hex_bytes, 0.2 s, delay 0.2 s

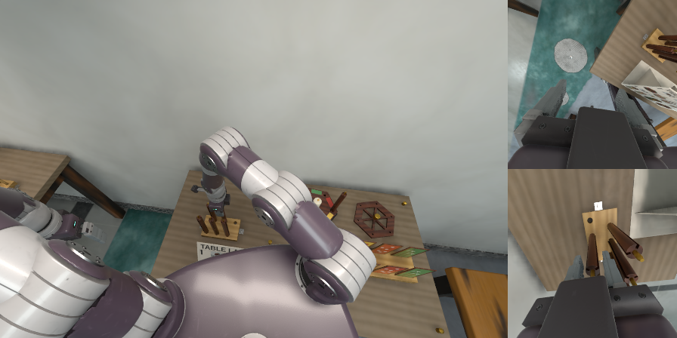R -136 849 374, 0 100 1, -9 1 -100, 38. L -478 616 172, 1 100 -1, 98 -1 21, 94. Base. Camera 1021, 0 83 56, 100 0 0

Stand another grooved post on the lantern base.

805800805800800800993800800800800800800000800800800
